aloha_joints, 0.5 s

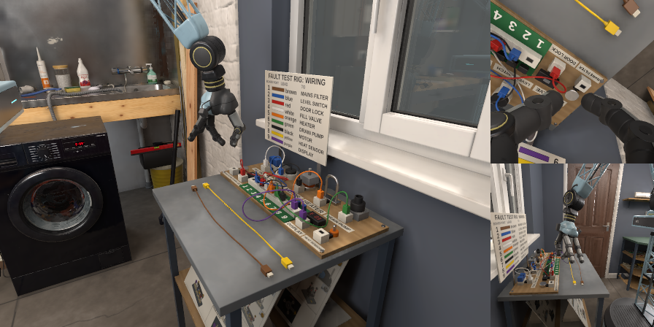R joints -38 47 -31 112 -113 -26 11, 707 169 165, 21 11 -97, -58 81 -3, 20, tips 0 -23 176, 30 124 158, 0 21 178, -30 124 157. Torso joints 649. Base. Camera 354 -707 447, 40 84 -36, 90 -44 -2
[-0.661, 0.819, -0.543, 1.957, -1.968, -0.462, 0.184, 0.13, 0.000, -0.023, 0.176, 0.030, 0.124, 0.158, 0.000, 0.021, 0.178, -0.030, 0.124, 0.157, 0.649, 0.000, 0.000, 0.000]

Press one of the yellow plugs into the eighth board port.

[-0.671, 0.837, -0.536, 1.930, -2.128, -0.524, -0.010, 0.13, 0.000, -0.023, 0.176, 0.030, 0.125, 0.156, 0.000, 0.020, 0.177, -0.030, 0.125, 0.157, 0.649, 0.000, 0.000, 0.000]
